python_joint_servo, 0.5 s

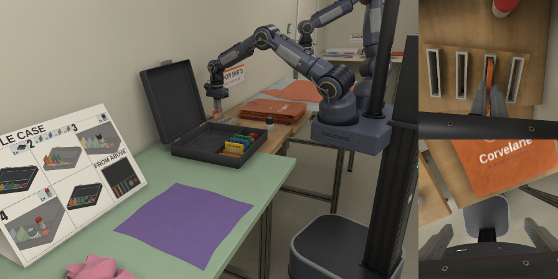R joints -44 19 -10 110 -15 63 42, 349 -49 223, 0 0 -100, 0 -100 0, 110. L joints -2 60 -18 56 -5 63 91, 633 275 60, 0 0 -100, 99 11 0, 5. Torso joints 569. Base. Camera -459 1364 514, 68 -63 -37, -69 -72 -4
right.servo_j([-0.764, 0.337, -0.169, 1.919, -0.260, 1.106, 0.741])
right.gripper.move(0.110)
left.servo_j([-0.035, 1.041, -0.315, 0.974, -0.089, 1.102, 1.597])
left.gripper.move(0.005)
torso.move(0.569)
base.move(0.000, 0.000, 0.000)

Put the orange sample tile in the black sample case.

right.servo_j([-0.765, 0.337, -0.168, 1.919, -0.260, 1.107, 0.742])
left.servo_j([-0.065, 0.881, -0.322, 1.033, -0.110, 1.200, 1.527])
left.gripper.move(0.000)
